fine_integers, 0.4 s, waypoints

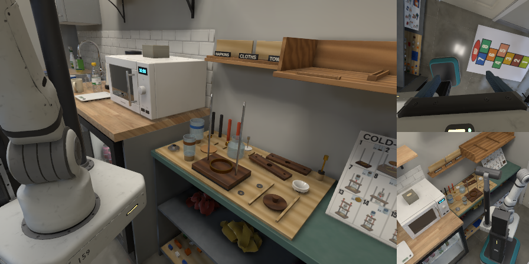R 367 -315 265, 0 0 -100, 0 -100 0, 110. Base. Camera 519 -232 520, -37 84 -40, 91 42 4
36740,-31466,26480,31384,4,-7,11000,0,0,0

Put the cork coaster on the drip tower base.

36661,-31447,26532,31381,2,7,11000,1088,50,489
